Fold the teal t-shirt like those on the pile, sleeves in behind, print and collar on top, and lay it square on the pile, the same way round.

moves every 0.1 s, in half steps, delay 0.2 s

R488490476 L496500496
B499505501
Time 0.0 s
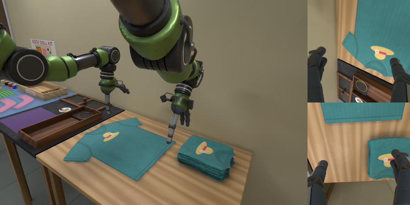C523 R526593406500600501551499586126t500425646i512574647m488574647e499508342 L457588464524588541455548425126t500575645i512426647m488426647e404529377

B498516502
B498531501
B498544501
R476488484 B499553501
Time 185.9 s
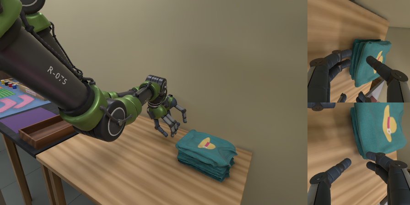C523 R520612432551584482564449442030t500476646i512523647m488523647e468554352 L536612458557576469567435464030t500524645i512477646m488477646e429569423

R498496498
hold
hold
R498494496502500502500t500492500i500508500m500508500 L498490496502500502500t500509500i500491500m500491500
R498488496t500484500i500517500m500517500 L498482496502500506500t500517500i500483500m500483500
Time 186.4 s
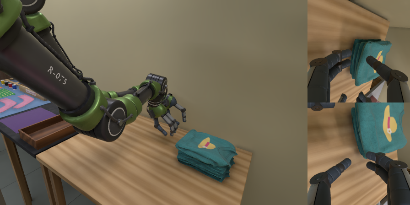C523 R520611432550585482565450442030t500476646i512523647m488523647e468554352 L536611459557576470567436464030t500524645i512477646m488477646e429569423

R498480494504500504500t500477500i500524500m500524500 L500472496504502508500t500524500i500476500m500476500
R496476492504500504500 L500466494504502510500t500518500
R496470490504502506500 L502458494506502512500
R496464488504502506500 L504452492508502514500
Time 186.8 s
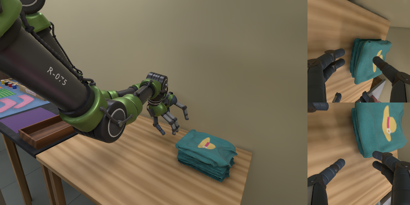C523 R519609432548586483565452442064t500459646i512540647m488540647e468554352 L536609459554579470569438463065t500542646i512460647m488460647e429569423

R496458488506502508500 L506444492508504516500
R494456486506502508500 L506440490510504516500
R494456486508502508500 L508438490510504518500
R492456484508502510500 L510438488510504518500
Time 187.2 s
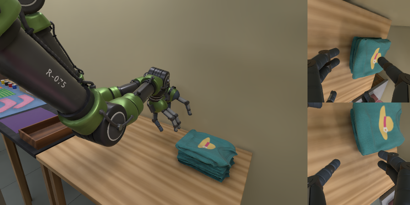C523 R519604431545588485567456440078t500452646i512547647m488547647e468556350 L536601458548584473573445459079t500548646i512453646m488453646e431569423

R492454484508502510500 L512438488510506518500
R494454482508502510500 L514438488512506518500
R494454482508502510500 L516438486512506520500
R494456480508502510500 L518440484512506520500
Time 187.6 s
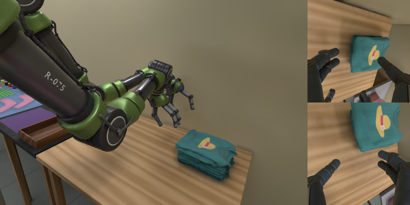C523 R517597429540591489568462437078t500452646i512547647m488547647e469557348 L538592456539589477577455454079t500548646i512453646m488453646e435567425

R494456480508502512500 L520440482512506520500
R494456480508502512500 L522440480512506518500
R494458478508502510500 L522444480512508518500
R494462480508502510500 L522450480510508516500
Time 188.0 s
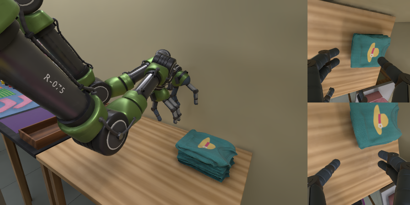C523 R516590426535594493569469435078t500452646i512547647m488547647e470558346 L541583454528594482579467449079t500548646i512453646m488453646e442563427

R494466480508502508500 L520456482510506514500
R496470484506502508500 L518460484508504512500
R496474486506502506500 L516466486508504510500
R496480488504502506500 L512474488506504508500
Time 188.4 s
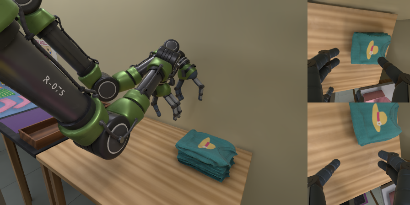C523 R516584423530595497570476433078t500452646i512547647m488547647e471559344 L544575452519597487580477444079t500548646i512453646m488453646e450558428

L508482490
R498494494 L504490492502502504500
hold
hold
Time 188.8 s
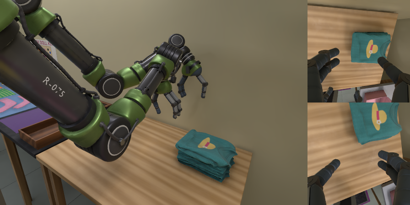C523 R515581422527596499570480432078t500452646i512547647m488547647e471559343 L546571450514598489580482442079t500548646i512453646m488453646e455555428

hold
hold
L498498498
hold
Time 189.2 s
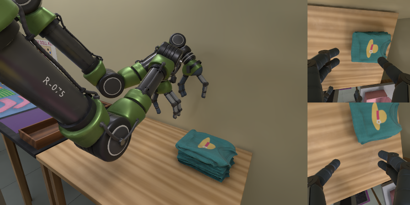C523 R515581422527596499570480432078t500452646i512547647m488547647e472559343 L546571450513599490580483442079t500548646i512453646m488453646e456554428

hold
hold
hold
hold
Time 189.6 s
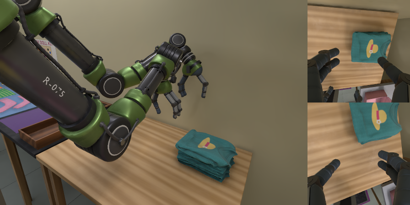C523 R515581422527596499570480432078t500452646i512547647m488547647e472559343 L546571450513599490580483442079t500548646i512453646m488453646e456554428

hold
hold
hold
hold
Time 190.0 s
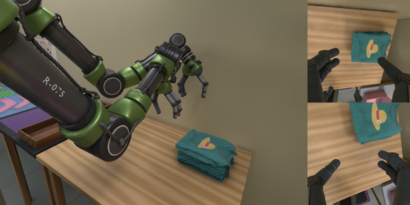C523 R515581422527596499570480432078t500452646i512547647m488547647e472559343 L546571450513599490580483442079t500548646i512453646m488453646e456555428

done
